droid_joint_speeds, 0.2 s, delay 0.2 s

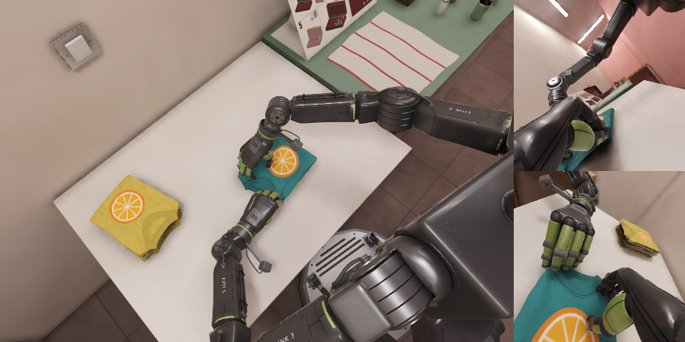R joints 68 -15 -83 37 95 -60 -47, 477 192 28, -10 -7 -99, -2 100 -7, 46, tips 15 16 124, 21 77 125, 4 77 125, -12 78 121, -28 79 109. L joints 2 65 -37 98 -18 46 60, 356 207 34, 23 -66 -72, -25 67 -70, 0, tips 15 -41 125, 22 -48 125, 4 -52 127, -13 -47 121, -28 -50 109. Torso joints 434. Base. Camera 109 400 942, 37 -20 -91, -55 -84 -4

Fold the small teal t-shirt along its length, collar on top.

[0.00, 0.00, 0.00, 0.00, 0.00, 0.00, 0.00, 0.51, -0.003, -0.004, 0.005, 0.000, 0.000, 0.000, 0.006, -0.004, 0.004, 0.000, 0.000, 0.000, 0.000, 0.000, 0.000, 0.00, 0.00, 0.00, 0.00, 0.00, 0.00, 0.00, 0.99, 0.000, 0.000, 0.000, 0.000, 0.000, 0.000, 0.000, 0.000, 0.000, 0.000, 0.000, 0.000, 0.000, 0.000, 0.000, 0.000, 0.000, 0.000, 0.00]
